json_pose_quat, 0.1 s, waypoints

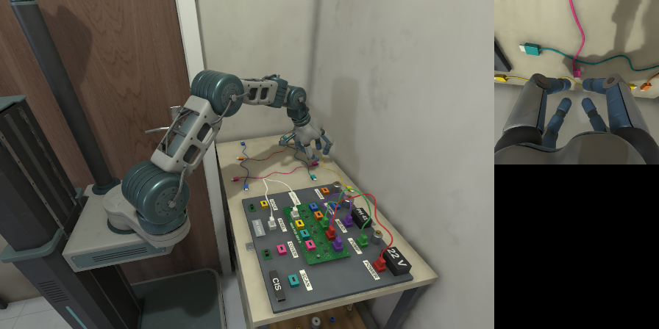R 694 152 58, 47 7 -88, 49 81 32, 35, tips 0 -27 157, 27 0 157, 0 27 157, -27 0 157. Base. Camera 295 -598 562, 14 82 -56, 98 -20 -5
{"arm": {"position": [0.694, 0.152, 0.058], "rotation": [0.218, 0.290, 0.926, 0.107], "gripper": 0.035, "thumb": [0.000, -0.027, 0.157], "index": [0.027, 0.000, 0.157], "middle": [0.000, 0.027, 0.157], "ring": [-0.027, 0.000, 0.157]}, "base": [0.000, 0.000, 0.000]}

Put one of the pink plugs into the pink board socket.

{"arm": {"position": [0.693, 0.151, 0.051], "rotation": [0.276, 0.280, 0.908, 0.142], "ring": [-0.028, 0.000, 0.157]}}
